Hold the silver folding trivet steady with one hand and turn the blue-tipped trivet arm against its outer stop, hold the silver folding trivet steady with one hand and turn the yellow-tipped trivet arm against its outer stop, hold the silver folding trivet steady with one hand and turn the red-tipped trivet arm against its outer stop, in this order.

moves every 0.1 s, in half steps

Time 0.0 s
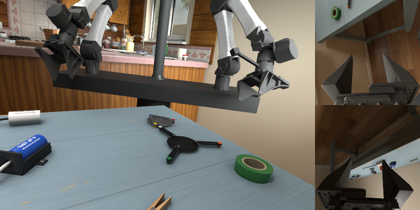C515 R417529423493573432592478467075 L573528401473579446461543582075

R500500500500500500460 L500500500500500500460
R505496493498498496460 L498500496498506496460
R516492482495498492460 L495498492493516489460
R527488471491494489460 L491498487488530481460
R538482462491492487474 L484498482483542474469
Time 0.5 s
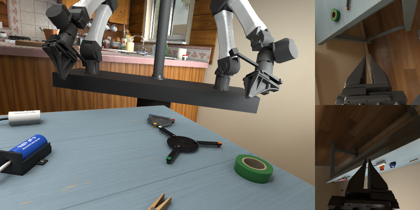C515 R418530422494573432592477467000 L572529402472579446466544583000

R545478455488488485500 L481498478480550468500
R549476452486488483500 L481494476478552466500
R549474450486488483500 L481494476476552464500
R549476452486488483500 L481496478476552464500
R551476454488488483500 L478498480478552466500
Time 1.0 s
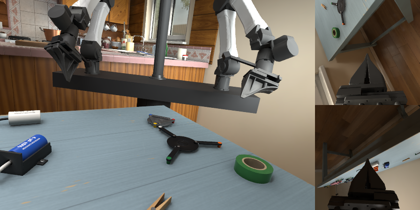C515 R425530418504573431592471474000 L567529400468579448496554584000

R551476452490486483500 L476496479478552466500
R551476452490486483500 L475494477476552468500
R551476452490486483500 L475494477476552468500
R553476454490486483500 L475494477474552469500
R554478458492486483500 L474496479474552469500
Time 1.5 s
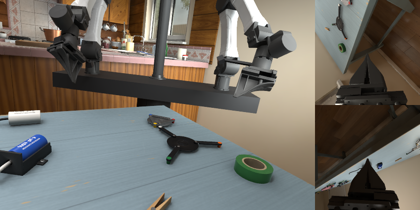C515 R432530414514571431591464481000 L560528399463578450527561575000

R554478460492488483500 L474496479474552469500
R554478460494488483500 L473494477475552471500
R554478462494488483500 L473494475475552471500
R554480462494486483500 L473496475473552471500
R552480460494486483500 L473496475473552471500
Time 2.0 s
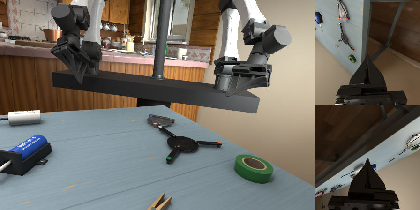C515 R439529410523570433590458487000 L554528398459578452554563556000

R552482460496486482500 L471498477473552471500
R554482460496486482500 L471498477471552473500
R556482460498486482500 L469496475471552473500
R556482462498486482500 L469496475469552473500
R556482464498486482500 L469496475469552473500
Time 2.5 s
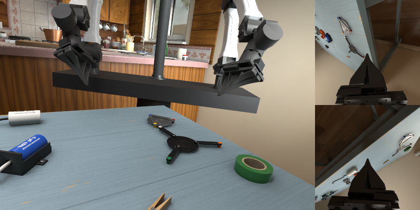C515 R446529405532570436588452492000 L547528397455577456574560530000

R556482464498486482500 L469496475469552475500
R557484466500486482500 L469496475469552475500
R557486466500484482500 L469496475469552475500
R557486466500484482500 L467496475467552475500
R557486468502484484500 L467496475467552475500
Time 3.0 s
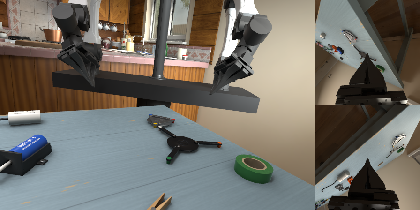C515 R454529401541569440585447497000 L541528396451577459584554499000

R557488470502486484500 L465494476467552477500
R557490474506486483500 L465494474467552477500
R554494480510486485500 L465494474465552478500
R553500486514486484500 L465494476466552480500
R552502494517486486500 L463496476466552480500
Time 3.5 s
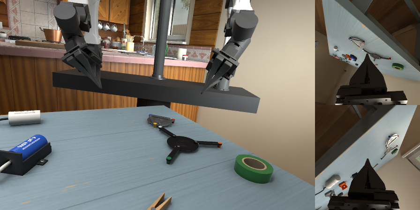C515 R461529397550567445581442502000 L534528395447576463584543468000

R552504498519484486500 L463496476466552480500
R552504498521484486500 L461496476464552480500
R552504494519484486500 L461494476464552482500
R551502490519486486500 L461492476462552482500
R551502490517486486500 L461494476462552482500
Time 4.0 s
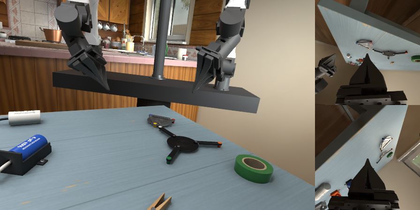C515 R468529394557568453578437504000 L528528395443575467574529440000

R551502490519486486500 L461494474462552482500
R553502490519484488500 L461494476462552484500
R553502488519484488500 L461494476462552484500
R553502490519484488500 L461496476462552484500
R551504492519486488500 L459496476462552486500
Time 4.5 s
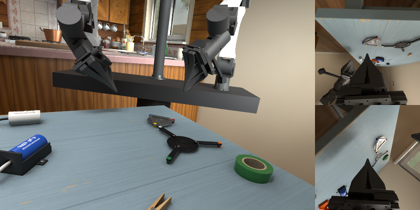C515 R475529390564567462574433506000 L521528395440575471555513418000

R550506495521486488500 L457494477460552486500
R550506497521486490500 L455494477460552488500
R552506494521484490500 L453492479461552490500
R552506494521484490500 L449492479461554490500
R552506494519484490500 L448492482461554492500
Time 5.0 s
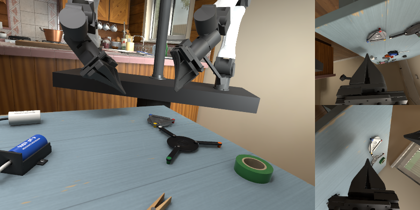C515 R482530386569566470571430507000 L515528395437574476531495405000

R550508497519482492500 L446490484461556494500
R550510499519482492500 L446490486461556496500
R550510499519480492500 L446492486461556496500
R548510497517478494500 L446492488462556498500
R546510497517480494500 L446492488462556498500
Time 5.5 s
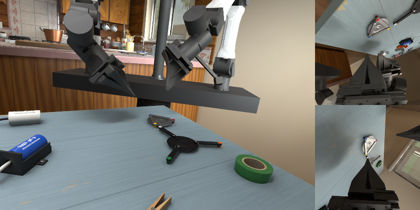C515 R490530382573565480567427508000 L508529395435573482503478402000

R544510497515480494500 L448492488464552498500
R540510500515482494500 L452492487468546500500
R534512500 L458492486474536501500
R528512501 L464492488480528502500
R521512504508490497500
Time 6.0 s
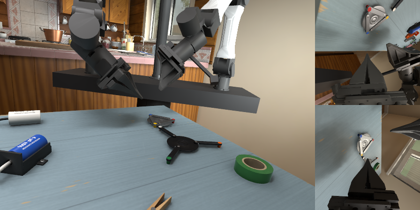C515 R495530378575564487566425510000 L504529395433573486483466407000

hold
L479492490
hold
hold
R524520495500498498500
R548536477492506501500
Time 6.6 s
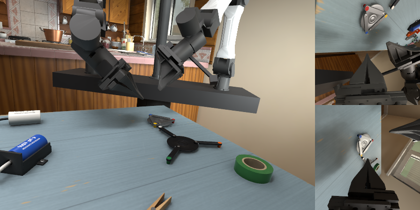C515 R496530379576564488565425510000 L503529395433573486481465408000

R563554473488508503500 L481494492
R572566476
R565572485490508505500
R547572489
R529566491496508504500
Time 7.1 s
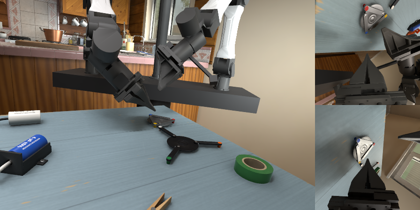C515 R506538378575564485566426512000 L503529395433573486481464409000

R517560492498506504500
R508556499503506506500
R505552506505504506500
R497554512507502509500 L485498494
R488560521509502513500 L489506495496506502500
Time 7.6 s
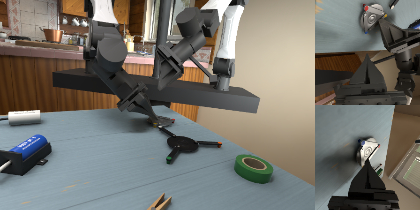C515 R508543377574565483567427512000 L503529395433573486481464409000

R482562540514502515500 L498518498498504500500
R479560565518500516500 L508530501500502498500
R479556583520500516500 L514538502502500498500
R474554591 L517544504502500496500
R472554592 L516544502
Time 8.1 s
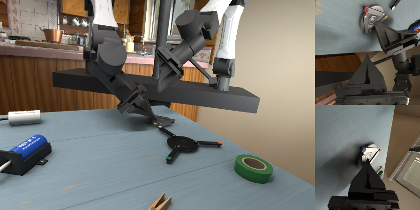C515 R507544381574565484567426511000 L504531394433573485481464409000

R472554590 L514538496502500496500
R473552583 L513532493500500496500
R473552579516502520500 L511530493498500496500
R474552571 L512532497497500494500
R477554567 L514532498
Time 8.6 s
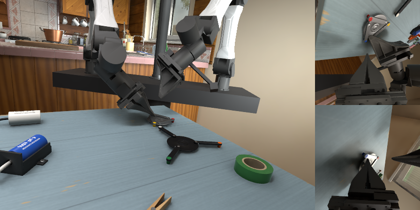C515 R505544388574565484567426510000 L505535394434574486481465408000

R479552551514500521500 L514532500
R481550528510502519500 L514528500499500494500
R482548520508502519500
R484548518
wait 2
R489530511505500511500 L513516489510490495500
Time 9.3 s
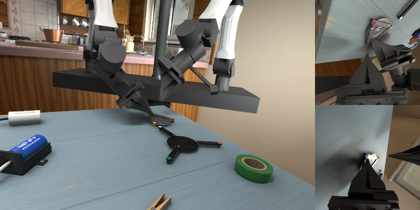C515 R505544388574565483567427510000 L506537394435575486480466408000

R494510505503500506500 L518516478519480494500
R500482498498500502500 L522516459528470495500
R505456493496500498500 L520512440534462496500
R505448493496498498500 L519508419534456498500
R502444496496496496500 L520514411534454498500
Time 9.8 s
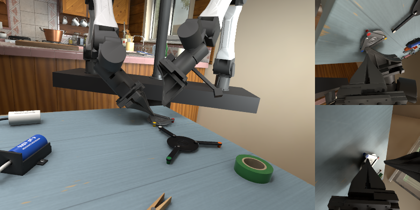C515 R505543388574565483567427510000 L508538386438577485492475404000

R491446509498494496500 L523526413532456497500
R480452522500494496500 L522538421528458497500
R477456525 L515542432520466498500
R473462527 L508544443510476501500
R472474523 L503540455504484502500
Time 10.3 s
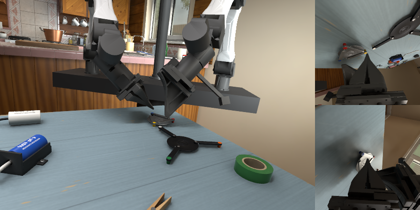C515 R503539390574565484567426511000 L510542371442579481512485402000

R475480515 L500534464498490502500
L499528472
L498524480496494502500
L498528496500496500500
R495476509 L498534518506496497500
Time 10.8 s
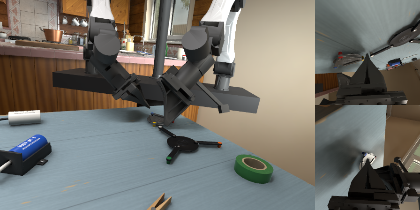C515 R500539391574566485567427510000 L510546369442579480515485402000

L496524535508498497500
L491512547508498499500
L488504556506498499500
L482494554
L477496565
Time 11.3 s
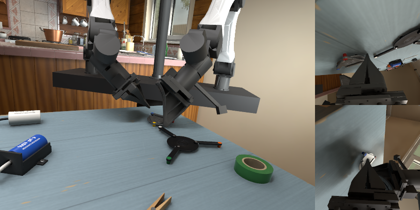C515 R500539391574566485567427510000 L509548372442579479515485402000

L477496567
L479498563
L482498558
L488498554508500501500
L493496543
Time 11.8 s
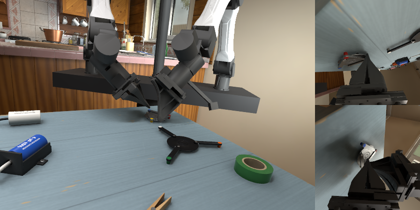C515 R500539391574566485567427510000 L505548380442579480514486402000

L496480523506500499500
L497466508502502498500
L498458518498514498500
L496454535494528499500
L490446551484544502500
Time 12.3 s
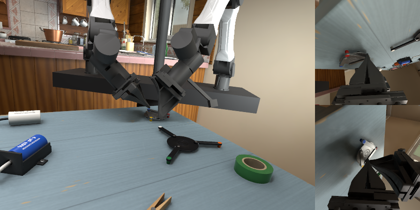C515 R500539391574566485567427510000 L506546383442580482512487402000

L479444567476554505500
L468450574473556507500
L459460569471552507500
L460474555475542507500
L466484536481532506500
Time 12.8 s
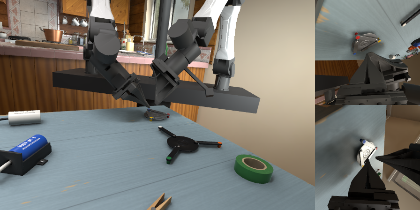C515 R500539391574566485567427510000 L502539393437577489487475404000

L476488519
L485486508
hold
hold
R509500489494502499500 L486504500490514503500
